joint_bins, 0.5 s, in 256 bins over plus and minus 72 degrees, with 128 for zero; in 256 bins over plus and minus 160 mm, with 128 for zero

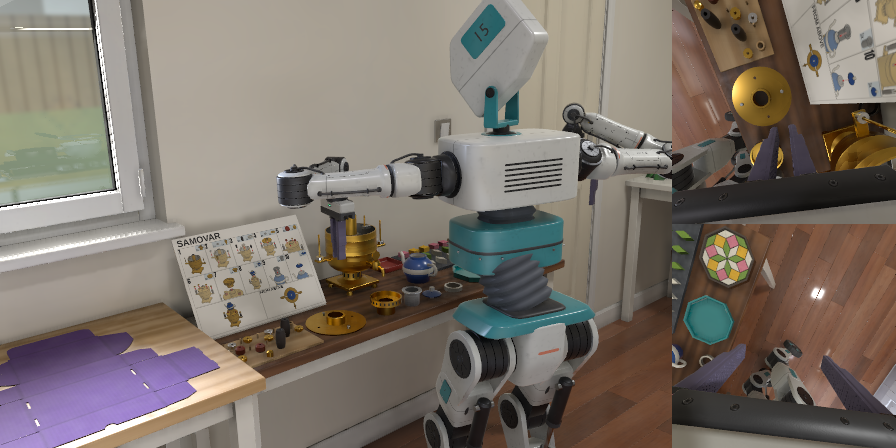R joints 136 100 -103 143 -67 115 -73, 220 -360 299, 0 0 -100, -85 -53 0, 128. L joints 83 80 -84 123 89 -90 -40, 356 351 186, 0 -1 -100, 99 12 0, 18. Torso joints 357. Base. Camera -1276 957 730, 91 -33 -25, -35 -93 -4

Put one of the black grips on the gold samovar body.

128 128 128 128 128 128 128 255 118 162 124 124 126 142 82 36 128 128 128 128
